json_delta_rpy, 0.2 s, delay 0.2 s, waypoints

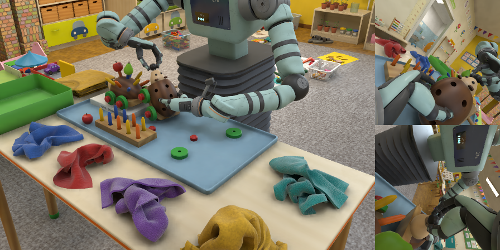R 434 2 175, 13 56 -82, -87 46 18, 19, tips 13 24 104, 21 56 106, 5 55 105. L 454 96 92, -39 -91 -10, -92 39 6, 35, tips 13 -5 104, 13 -68 105, 5 -38 52. Base. Camera 1280 909 609, -66 -58 -47, -66 75 -1

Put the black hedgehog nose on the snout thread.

{"right": {"position": {"x": -1.7, "y": -4.1, "z": 6.0}, "rotation": {"roll": 0.4, "pitch": 0.1, "yaw": -0.1}, "grip": 0.03, "thumb": {"thumb_x": 1.0, "thumb_y": 10.3, "thumb_z": -2.6}, "index": {"index_x": -1.0, "index_y": -5.7, "index_z": -1.4}, "middle": {"middle_x": -0.2, "middle_y": -3.2, "middle_z": -1.2}}, "left": {"position": {"x": 0.0, "y": -0.3, "z": 0.9}, "rotation": {"roll": -0.1, "pitch": 0.2, "yaw": -0.1}, "grip": 0.25, "thumb": {"thumb_x": 4.4, "thumb_y": -30.2, "thumb_z": -4.8}, "index": {"index_x": 2.8, "index_y": 24.6, "index_z": -5.1}, "middle": {"middle_x": 0.1, "middle_y": 0.4, "middle_z": 1.0}}, "base": {"forward": -0.1, "left": 0.2, "turn_left": 0.0}}
